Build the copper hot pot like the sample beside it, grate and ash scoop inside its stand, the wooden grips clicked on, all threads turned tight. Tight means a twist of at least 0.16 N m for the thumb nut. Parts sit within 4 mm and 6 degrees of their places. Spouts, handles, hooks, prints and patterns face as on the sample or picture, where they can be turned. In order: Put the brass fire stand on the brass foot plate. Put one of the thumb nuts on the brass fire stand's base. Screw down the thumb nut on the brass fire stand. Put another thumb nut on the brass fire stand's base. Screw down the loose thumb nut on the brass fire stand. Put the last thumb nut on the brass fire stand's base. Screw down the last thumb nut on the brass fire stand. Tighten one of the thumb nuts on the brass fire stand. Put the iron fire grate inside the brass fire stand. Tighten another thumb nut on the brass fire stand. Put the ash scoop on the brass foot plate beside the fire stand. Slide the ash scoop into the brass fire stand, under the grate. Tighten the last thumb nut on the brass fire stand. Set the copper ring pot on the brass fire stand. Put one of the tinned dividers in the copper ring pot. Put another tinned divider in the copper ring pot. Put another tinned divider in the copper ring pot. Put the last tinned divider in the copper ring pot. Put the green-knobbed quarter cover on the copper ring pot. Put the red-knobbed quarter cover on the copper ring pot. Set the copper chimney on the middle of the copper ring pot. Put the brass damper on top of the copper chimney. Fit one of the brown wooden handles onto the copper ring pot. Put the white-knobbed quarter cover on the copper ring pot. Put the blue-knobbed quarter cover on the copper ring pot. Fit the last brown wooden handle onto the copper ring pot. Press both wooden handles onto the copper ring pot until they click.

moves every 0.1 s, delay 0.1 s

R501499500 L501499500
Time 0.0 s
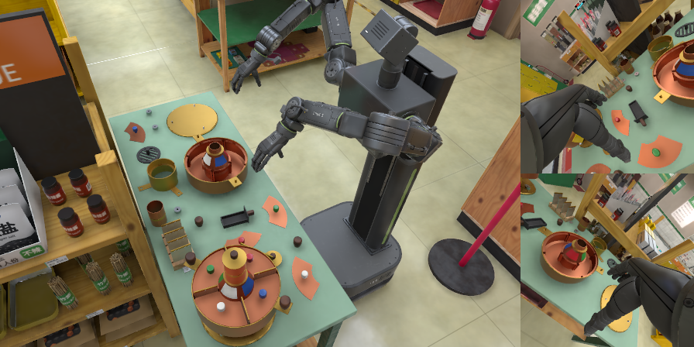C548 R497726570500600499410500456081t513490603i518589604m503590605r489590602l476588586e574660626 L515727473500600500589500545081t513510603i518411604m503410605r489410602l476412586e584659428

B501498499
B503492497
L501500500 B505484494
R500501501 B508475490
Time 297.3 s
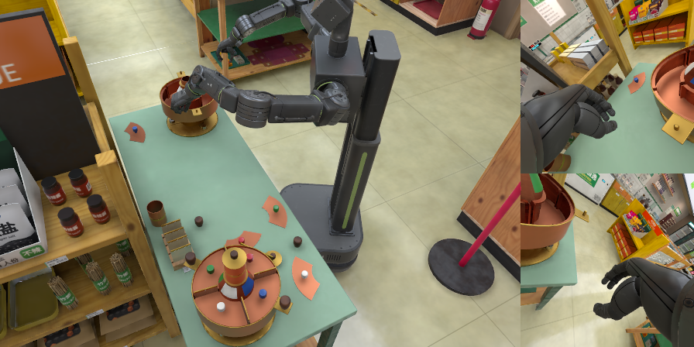C548 R469752663500600500404500528034t512516604i520562605m505563606r492534556l482532550e558699692 L436736545497599517600501509009t513470604i520449605m505449605r492466555l482467550e504680479

L507510441502474500500t500502500
L507510442501474500500
L507510442501474500500
L507510442501474501500
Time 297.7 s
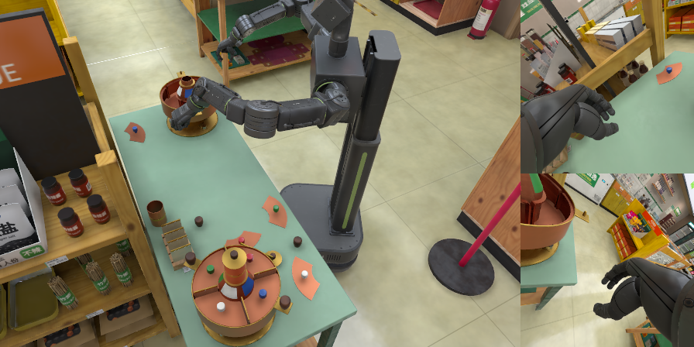C548 R469752663500600500404500528034t512516604i520562605m505563606r492534556l482532550e558699692 L438740524491598518592501540013t513473605i520448606m505448606r492466555l482467550e511682467

L507510442501474501500e516507479
L507511442501475501500e516506481
L507510442501475501500
L507510442501475501500
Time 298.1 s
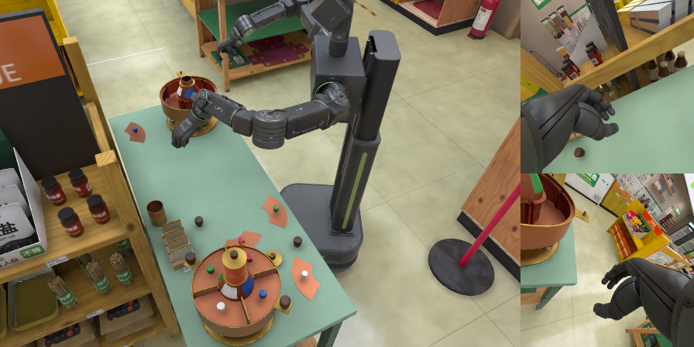C548 R469752663500600500404500528034t512516604i520562605m505563606r492534556l482532550e558699692 L439743507486598516579501561013t513473605i520448606m505448606r492466555l482467550e515684461

L507509442501474501500
L507510442501474501500
L507510442501474501500e512508488
L507510443501474501500e512507489
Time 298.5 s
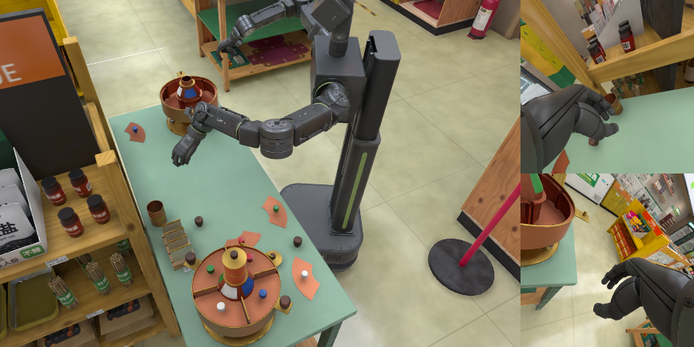C548 R469752663500600500404500528034t512516604i520562605m505563606r492534556l482532550e558699692 L441746489481597513558500581013t513473605i520448606m505448606r492466555l482467550e521688455

L507510443501474502500e510506491
L507510443500475502500
L507510443500475502500
L507510443500475502500
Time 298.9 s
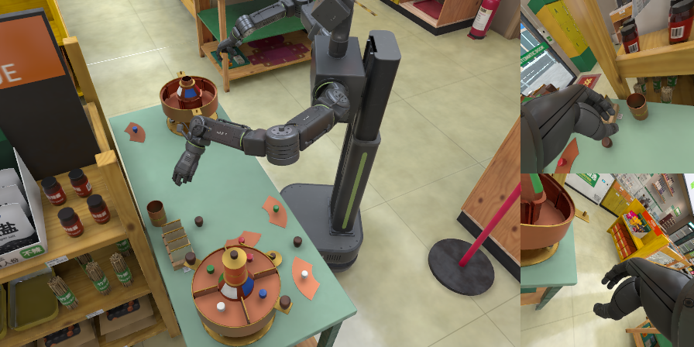C548 R469752663500600500404500528034t512516604i520562605m505563606r492534556l482532550e558699692 L442749470476597509533500594013t513473605i520448606m505448606r492466555l482467550e525690451

L507511443500474502500
L507511443500474502500e501507498
L507511443500474502500e499505500
L507512443500474502500
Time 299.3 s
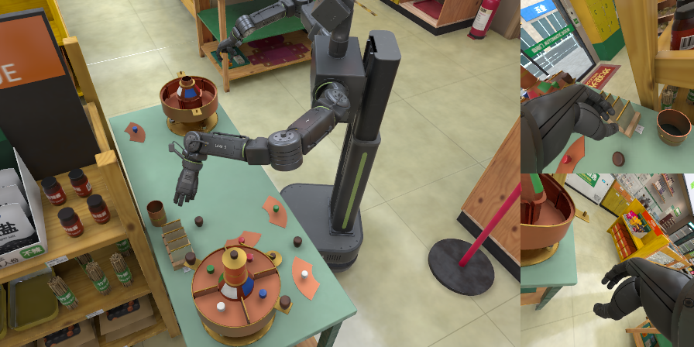C548 R469752663500600500404500528034t512516604i520562605m505563606r492534556l482532550e558699692 L443753451473596502505500600013t513473605i520448606m505448606r492466555l482467550e527693449

L507513444500475502500
L507514445499475502500
L506515448499476502500
L505515454499479502500
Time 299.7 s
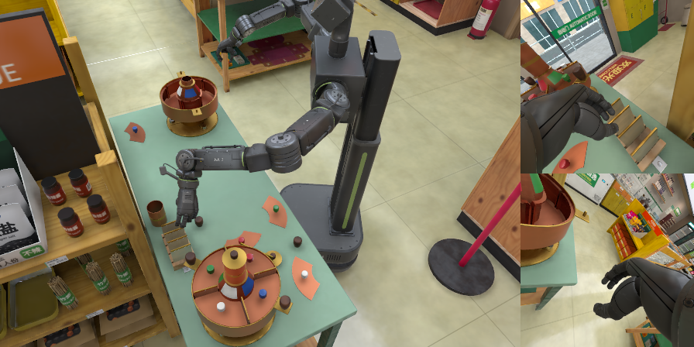C548 R469752663500600500404500528034t512516604i520562605m505563606r492534556l482532550e558699692 L445758433471596494477499597013t513473605i520448606m505448606r492466555l482467550e526696450

L504516462499482501500
L504515472499487501500
L503514482499492501500
L502509490499496501500
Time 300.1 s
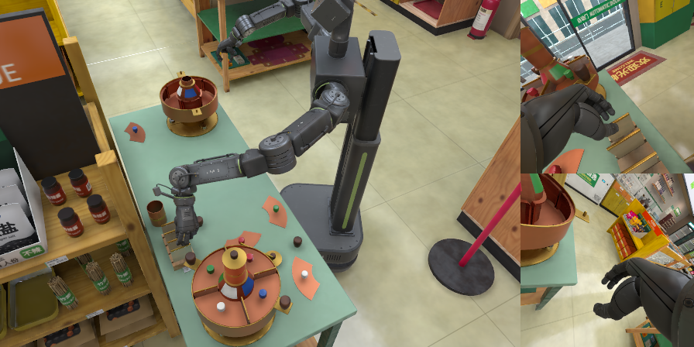C548 R469752663500600500404500528034t512516604i520562605m505563606r492534556l482532550e558699692 L446763420472595488459499591013t513473605i520448606m505448606r492466555l482467550e522699452

Le496499504
hold
hold
hold
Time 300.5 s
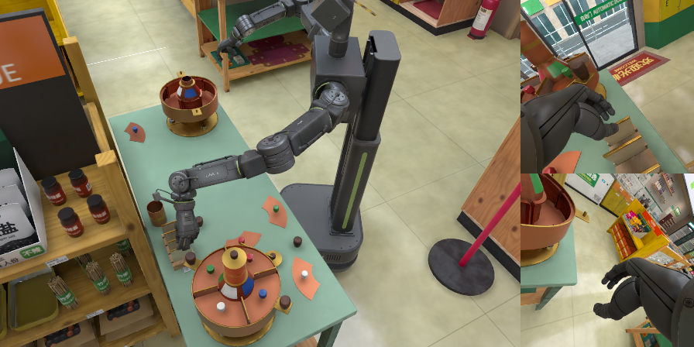C548 R469752663500600500404500528034t512516604i520562605m505563606r492534556l482532550e558699692 L446765418472595487456499590013t513473605i520448606m505448606r492466555l482467550e521700453

hold
L501503501
L501507501
L501512501
L501516500
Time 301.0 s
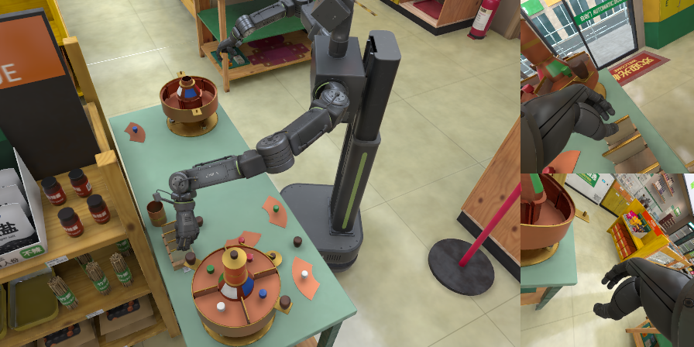C548 R469752663500600500404500528034t512516604i520562605m505563606r492534556l482532550e558699692 L446767419472595487457500590013t513473605i520448606m505448606r492466555l482467550e520701453

L501515500500500499500
L501512500
hold
hold
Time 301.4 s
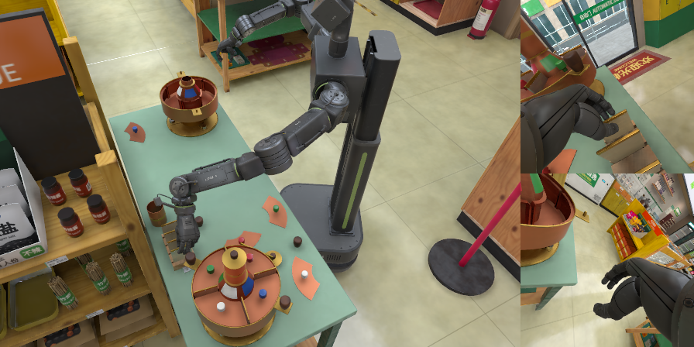C548 R469752663500600500404500528034t512516604i520562605m505563606r492534556l482532550e558699692 L446771419473595487457500590013t513473605i520448606m505448606r492466555l482467550e519703454

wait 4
L501500501
L501500502
hold
L501499501
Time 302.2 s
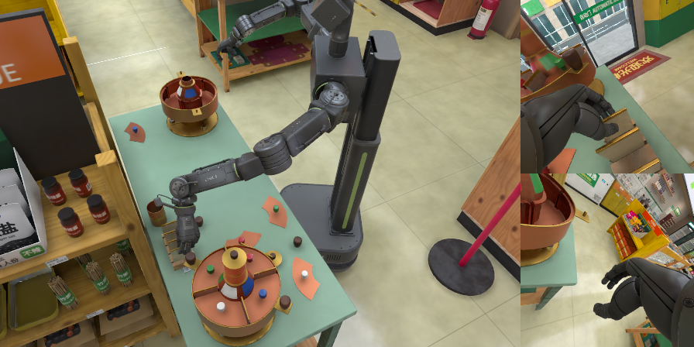C548 R469752663500600500404500528034t512516604i520562605m505563606r492534556l482532550e558699692 L446772419473595487457500590013t513473605i520448606m505448606r492466555l482467550e518703455

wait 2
Lt500494500i500506500m500506500
hold
Lt500494500i500507500m500506500
Lt500495499i500506499m500506499
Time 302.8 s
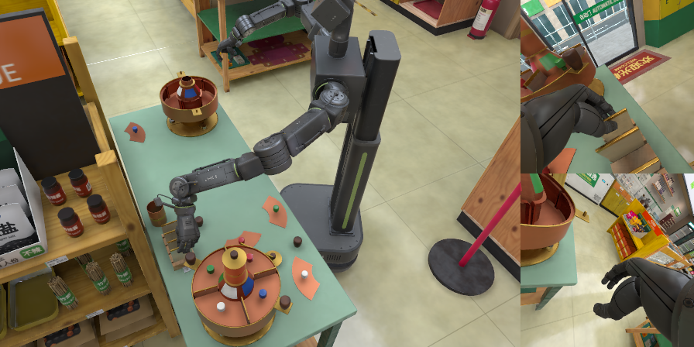C548 R469752663500600500404500528034t512516604i520562605m505563606r492534556l482532550e558699692 L446772419473595487457500590003t513469605i520453606m505453606r492466555l482467550e518703455

Li500503499m500501499
Lt502482492i498509496m500508495r500500499l500500499
Lt505467480i495516491m499515490r500500497l500500498
Lt507459470i494522487m498521486l501500498
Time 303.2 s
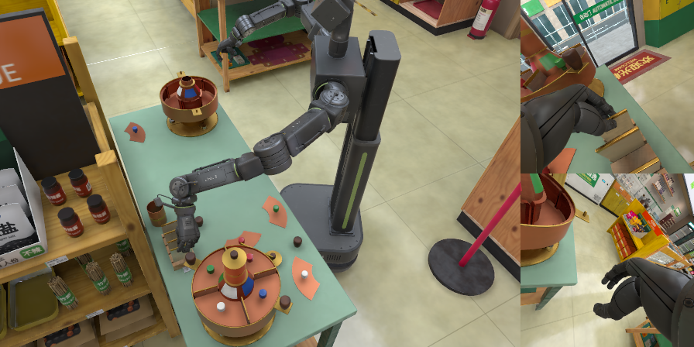C548 R469752663500600500404500528034t512516604i520562605m505563606r492534556l482532550e558699692 L446772419473595487457500590000t513466604i521456605m505455605r492466555l482467550e518703455

Ll501499498
Lt507461471r500500498l501499498
L501497501r500500498l500500498
L501491501r500500498l500500498
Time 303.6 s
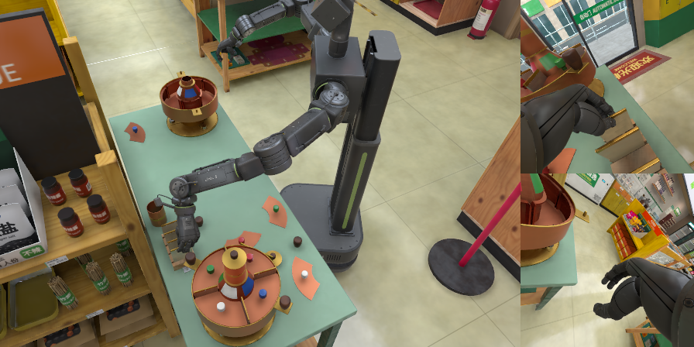C548 R469752663500600500404500528034t512516604i520562605m505563606r492534556l482532550e558699692 L446772419473595487456500590000t513465603i520456605m505456605r492466552l483466547e518703455

L501482501
L501467501i494523487r500500498l500500498
L501452503500501501500
L500439508500503501500e510468496
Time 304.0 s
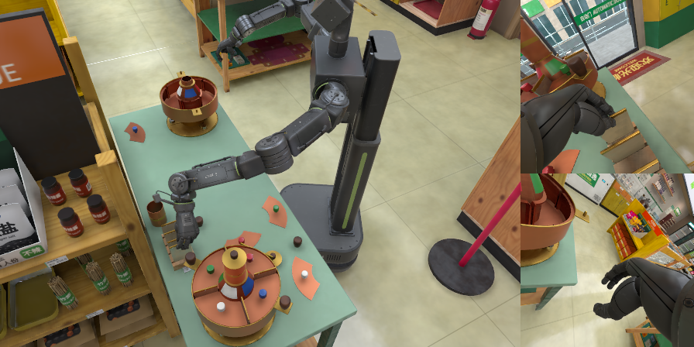C548 R469752663500600500404500528034t512516604i520562605m505563606r492534556l482532550e558699692 L446766419473595487457500590000t513465603i520456605m505456605r492466550l482466545e519701454

L499433516500507500500t507462472r500499498l500499499e509455501
L498432526500511500500e509448505
L497436536500515500500e511450506
L495445545500520500500e512459505
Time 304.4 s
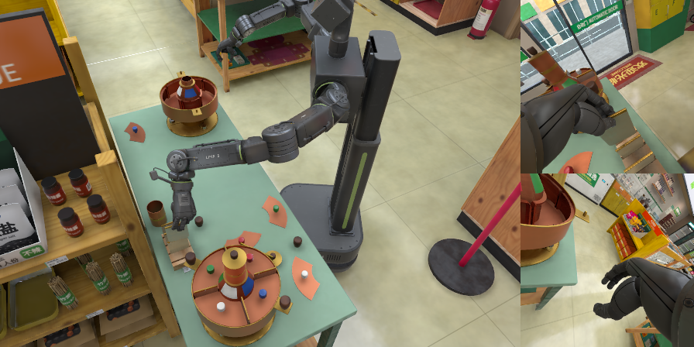C548 R469752663500600500404500528034t512516604i520562605m505563606r492534556l482532550e558699692 L445745425471595489464500593000t513464603i520456605m505456605r492465548l482466543e523689453

L494454552499523500500r499499499l500499499e511469504
L493465558499525499500e508478504
L492473560500526499500e505484504
L492481561500526499500e502487505
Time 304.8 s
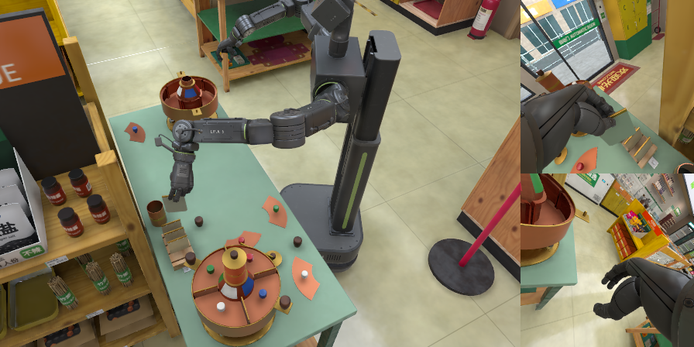C548 R469752663500600500404500528034t512516604i520562605m505563606r492534556l482532550e558699692 L443731441469595495488501599000t513464603i520456605m505456605r491465547l482465543e528678454

L491486560500526500500e500489506
L491491561500526500500e497491507
L491494561500527500500e494493508
L491496561501527500500e494493508
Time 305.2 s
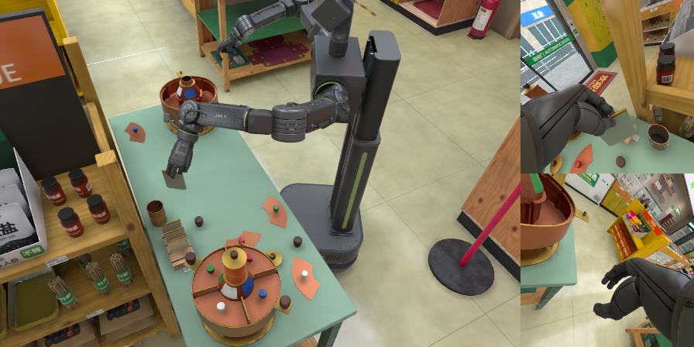C548 R469752663500600500404500528034t512516604i520562605m505563606r492534556l482532550e558699692 L440726461470595504517501599000t513464603i520456605m505456605r491465547l481465543e528674455

L491498560501527500500e491494510
L492499560501527500500e489499509
L492499560500526500500e487504508
L491499561500526501500e485504510
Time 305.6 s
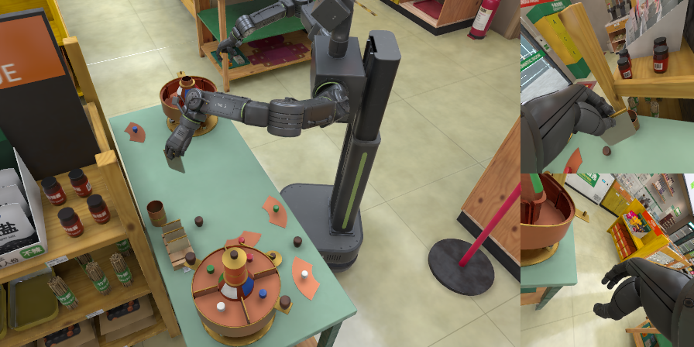C548 R469752663500600500404500528034t512516604i520562605m505563606r492534556l482532550e558699692 L437726481473595512545501589000t513464603i520456605m505456605r491465547l481465543e526671458

L491498561500526501500e483506510
L491498560501527501500e482507511
L491498560501527500500
L490499560501527500500
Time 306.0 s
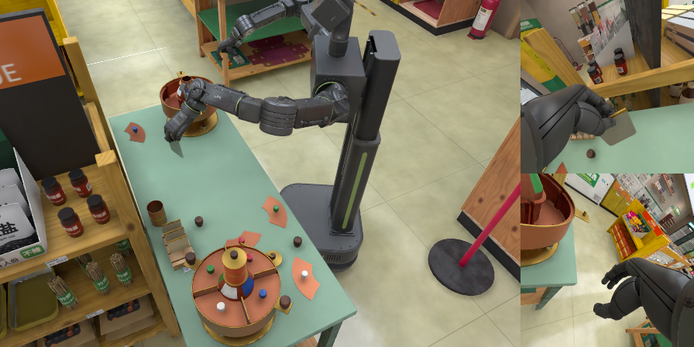C548 R469752663500600500404500528034t512516604i520562605m505563606r492534556l482532550e558699692 L434725503477595520571502570000t513464603i520456605m505456605r491465547l481465543e520673462

L490499561501527500500
L490499561501526501500e480499523
L491499561501526501500
L491499561501526501500
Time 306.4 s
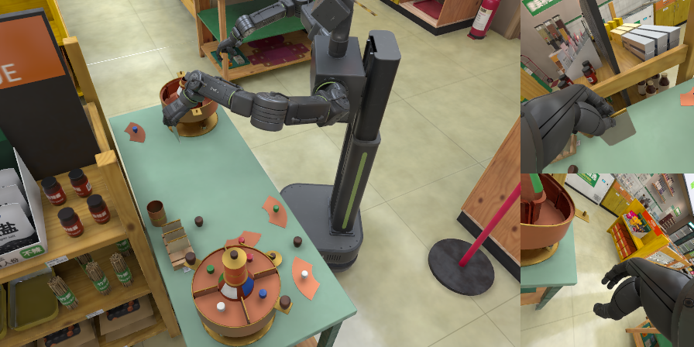C548 R469752663500600500404500528034t512516604i520562605m505563606r492534556l482532550e558699692 L432725520483595525587502550000t513464603i520456605m505455605r491465547l481465543e515673467

L491498561501527500500
L490499561501527500500e478505530
L490499561501527501500e477506532
L490500561501526501500e477509534
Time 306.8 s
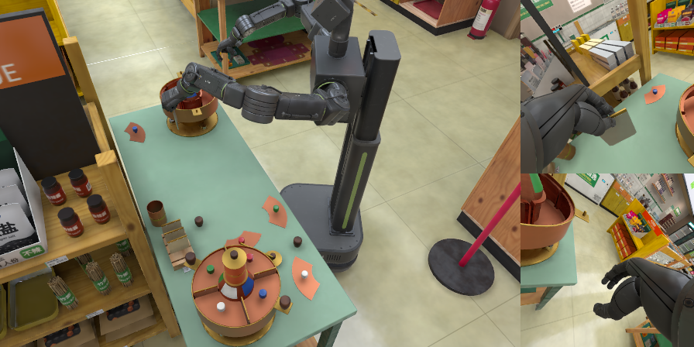C548 R469752663500600500404500528034t512516604i520562605m505563606r492534556l482532550e558699692 L429725540492595529597502523000t513464603i520456605m505455605r491465547l481465543e509674476

L490500561501526501500e477513535
L490501560501526501500e476517538
L490502560501526501500e477520540
L490505559501526501500e478524542
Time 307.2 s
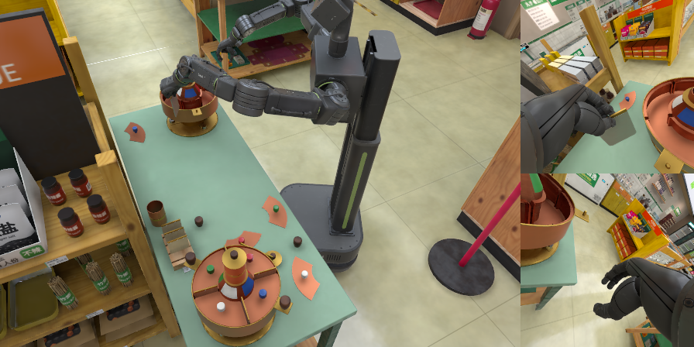C548 R469752663500600500404500528034t512516604i520562605m505563606r492534556l482532550e558699692 L426725562501595530599502490000t513464603i520456605m505456605r491465547l481465543e500678490

L491507557501525501500e479527545
L492510551501522501500e483527543
L494513543501518500500
L496515530501513500500
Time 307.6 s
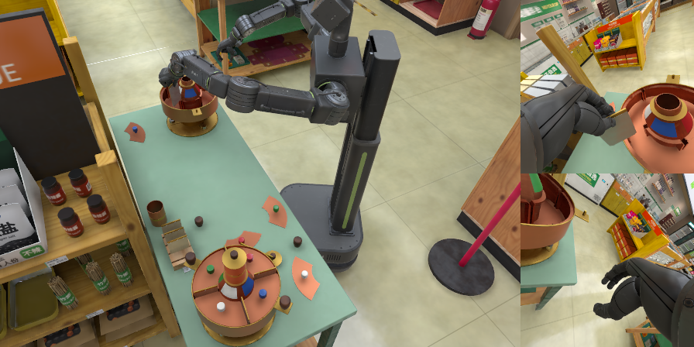C548 R469752663500600500404500528034t512516604i520562605m505563606r492534556l482532550e558699692 L424727577508595529595502467000t513464603i520456605m505455605r491465547l481465543e496683500

L498515519501508500500
L499510509
L500505503501502501500
hold
